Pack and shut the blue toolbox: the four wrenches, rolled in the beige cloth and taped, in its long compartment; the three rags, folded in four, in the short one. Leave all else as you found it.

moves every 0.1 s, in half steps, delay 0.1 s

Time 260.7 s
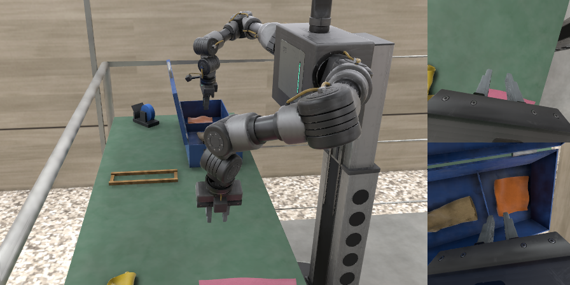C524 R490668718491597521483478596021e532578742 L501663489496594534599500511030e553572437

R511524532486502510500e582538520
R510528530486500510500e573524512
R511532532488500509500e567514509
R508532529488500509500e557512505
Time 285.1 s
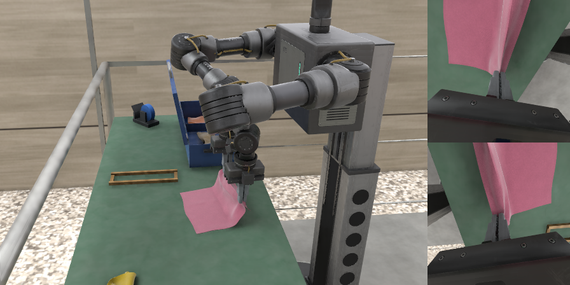C524 R509678580498600497403497475002e474581622 L520678533497600506597501526002e505582477

R462494489499498482500 L466494490506500482500
R462496489501498481500 L466496490506500482500e512486484
R463498491501500481500 L464498491506500482500
R463502491501500481500 L464502489503502481500
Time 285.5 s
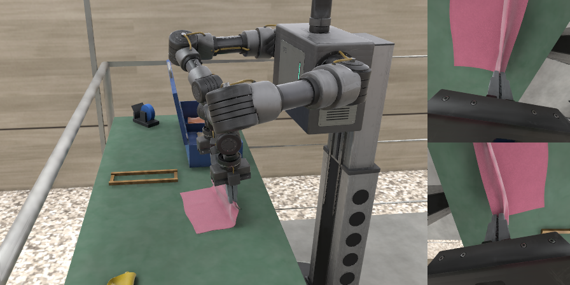C524 R501676578511599497404510474002e472580630 L512676531510599509596488525002e509579471

R460510490501500479500 L464510491505502480500
R460520490501500479500 L463518491505500480500
R460524490501500479500 L462524489503500479500
R464526489501500481500 L464526489503500481500
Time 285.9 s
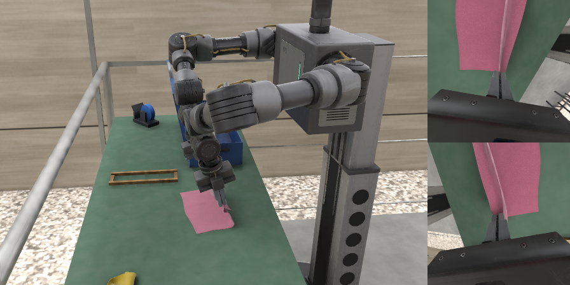C524 R492678576526596498407525474002e471584632 L504678529525596513593473524002e509580472

R469522492502500483500 L473524493502500485500
R478518495501500487500 L480518495501502489500
R489508497 L489510497500502494500
hold
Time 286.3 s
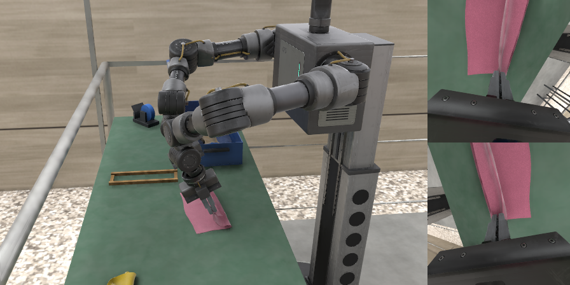C524 R486683574539592499411537474002e473588628 L498683527537592514589461523002e505584478

hold
hold
R500500500
hold
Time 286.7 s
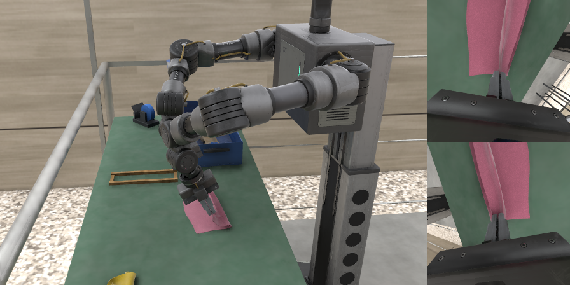C524 R485683574539592499411537474002e473588627 L498684527537592514589460523002e505585478

hold
L499500498
hold
hold
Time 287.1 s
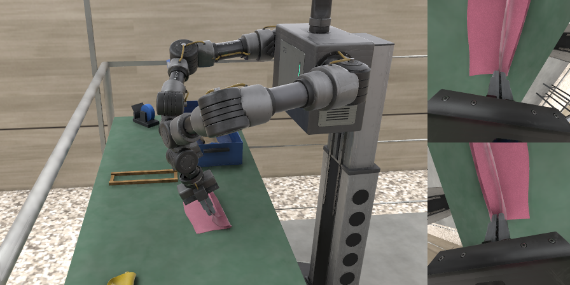C524 R485683574539592499411537474002e473588627 L497684527537592514589460523002e505585478

hold
hold
R496510499501500498500 L498508501501500496500
R489520497500500494500 L496518499500500494500
R482528494500500492500 L491528496500500494500
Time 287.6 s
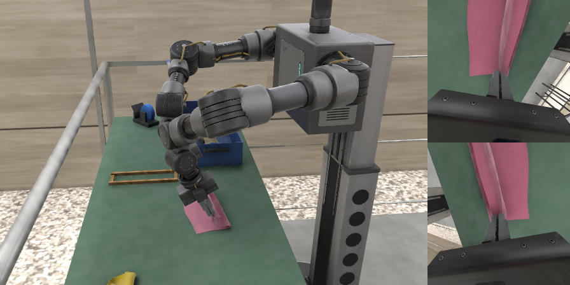C524 R485685574540592499411538474002e473589627 L497685527539591515588458522002e504585479

R480532495502500491500 L488532495500500494500
R480530495502500493500 L491530496500500492500
R484526496500500494500 L491526496500500494500
R489518497 L496518499501500496500
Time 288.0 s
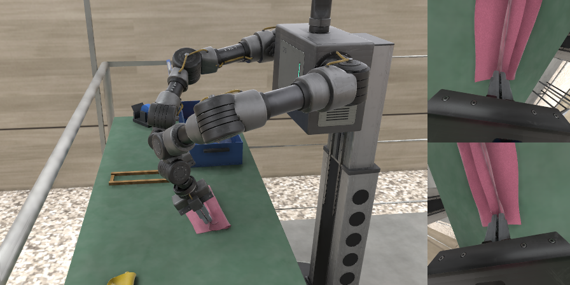C524 R480691572546589500414544474002e476594620 L495691526544589515586454522002e502590484

R496510499500500500510 L498510501499500498515
R504502501501500502500 L504502501499500502510
R509498504502500506524 L509498502499500504525
R511496503500500508500 L511496503498500507500
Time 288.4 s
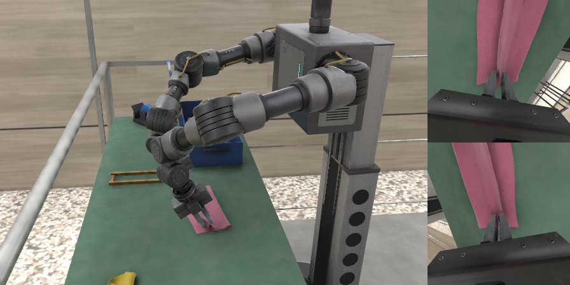C524 R480693572546589500414545474013e477597617 L495693526544588515586453523012e502592485

R513496503499500511515 L513496503496500509524
R511496503499500513500 L511496503497500511500
R509498502499500513500 L507496502497500513500e506486484
R500500500500500515500 L500498500498500515500
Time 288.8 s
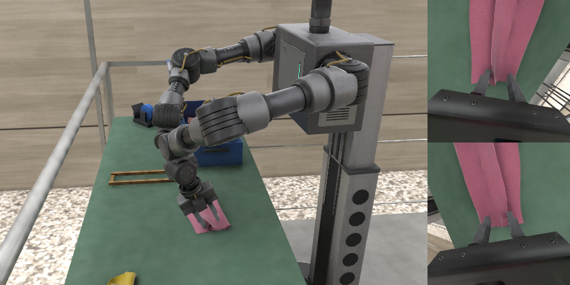C524 R482692573538592499411537474036e475595622 L497693527538592513589460523036e504591481

R493500498500500515500 L493502498496500516500
R487502497499500519500 L489504497494500518500
R481504497499500521500 L482504496495500522500
R478504495500500523500e500482492 L478502495495500522500
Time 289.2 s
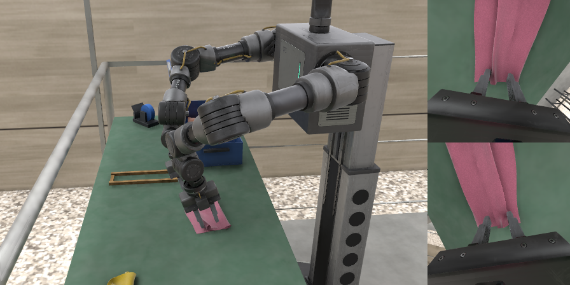C524 R480693573526597499407525474036e474593625 L495693526525596510593473524036e505589479

R477504492500500523500e502486491 L475502492493500520500
R475502492499500519500e500494492 L473502493494500518500
R473502493499500513500 L474502495495500514500
R469500494501500510500 L469502492496500509500
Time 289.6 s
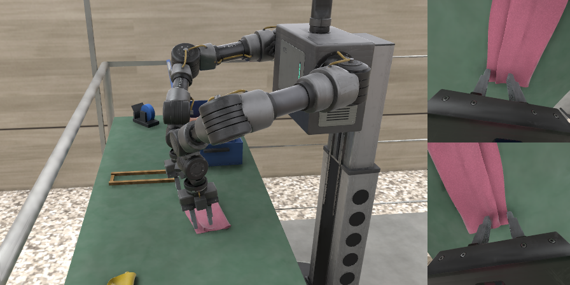C524 R475693571512599499404511474036e474591623 L490694525511599506596488525036e506588477

R467500492502500508500 L464502491498500507503
R464500489502500506500 L460502490497500505500
R462500489501500504503 L458500489497500505500
R463502491501500504500 L460500490497500505496
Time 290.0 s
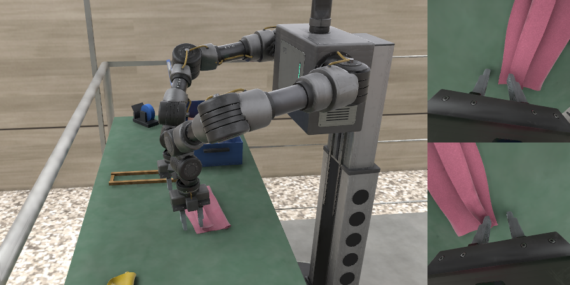C524 R468693569507600500404506474036e475591620 L482694523507600504596493525039e505588479

R465502493499500504500 L463500491497500505500
R475500492499500504500 L474500495
R486496495499500504503 L484498496499500502500e496494507
R498488499499500504503 L498488499499500504500e498484501
